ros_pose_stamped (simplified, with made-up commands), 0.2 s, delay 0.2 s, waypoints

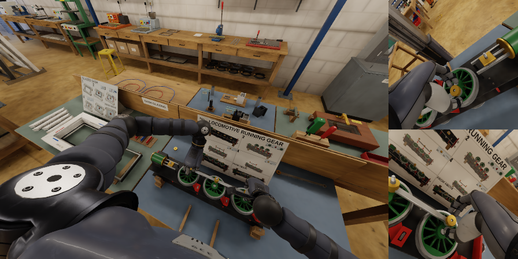R 385 -94 158, 0 0 -100, 100 3 0, 32, tips 15 23 124, 24 70 126, 6 70 125, -10 40 63, -22 39 59. L 378 187 158, 0 0 -100, 100 4 0, 30, tips 15 -24 124, 24 -69 126, 6 -70 125, -10 -40 63, -22 -40 57. Base. Camera 121 36 771, 60 30 -74, 45 -89 0
right_pose: {position: {x: 0.3849, y: -0.0938, z: 0.1580}, orientation: {x: 0.695, y: 0.719, z: 0.000, w: 0.003}}
right_gripper: {position: 0.0317}
right_thumb: {thumb_x: 0.0147, thumb_y: 0.0234, thumb_z: 0.1245}
right_index: {index_x: 0.0240, index_y: 0.0703, index_z: 0.1259}
right_middle: {middle_x: 0.0064, middle_y: 0.0699, middle_z: 0.1252}
right_ring: {ring_x: -0.0098, ring_y: 0.0403, ring_z: 0.0629}
right_little: {little_x: -0.0217, little_y: 0.0393, little_z: 0.0587}
left_pose: {position: {x: 0.3778, y: 0.1873, z: 0.1583}, orientation: {x: -0.695, y: -0.719, z: -0.003, w: 0.000}}
left_gripper: {position: 0.0302}
left_thumb: {thumb_x: 0.0147, thumb_y: -0.0243, thumb_z: 0.1245}
left_index: {index_x: 0.0236, index_y: -0.0694, index_z: 0.1257}
left_middle: {middle_x: 0.0064, middle_y: -0.0696, middle_z: 0.1248}
left_ring: {ring_x: -0.0101, ring_y: -0.0404, ring_z: 0.0634}
left_little: {little_x: -0.0217, little_y: -0.0397, little_z: 0.0567}
base: {forward: 0.0000, left: 0.0000, turn_left: 0.000}

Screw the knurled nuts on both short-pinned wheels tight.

right_pose: {position: {x: 0.3838, y: -0.0943, z: 0.1584}, orientation: {x: 0.357, y: 0.934, z: 0.001, w: 0.001}}
right_gripper: {position: 0.0315}
right_thumb: {thumb_x: 0.0148, thumb_y: 0.0225, thumb_z: 0.1245}
right_index: {index_x: 0.0240, index_y: 0.0693, index_z: 0.1259}
right_middle: {middle_x: 0.0063, middle_y: 0.0706, middle_z: 0.1252}
right_ring: {ring_x: -0.0098, ring_y: 0.0402, ring_z: 0.0655}
right_little: {little_x: -0.0213, little_y: 0.0389, little_z: 0.0598}
left_pose: {position: {x: 0.3771, y: 0.1869, z: 0.1582}, orientation: {x: -0.356, y: -0.934, z: -0.002, w: -0.001}}
left_gripper: {position: 0.0293}
left_thumb: {thumb_x: 0.0148, thumb_y: -0.0241, thumb_z: 0.1245}
left_index: {index_x: 0.0236, index_y: -0.0693, index_z: 0.1257}
left_middle: {middle_x: 0.0066, middle_y: -0.0698, middle_z: 0.1248}
left_ring: {ring_x: -0.0101, ring_y: -0.0404, ring_z: 0.0654}
left_little: {little_x: -0.0211, little_y: -0.0400, little_z: 0.0575}
base: {forward: 0.0000, left: 0.0000, turn_left: -0.001}
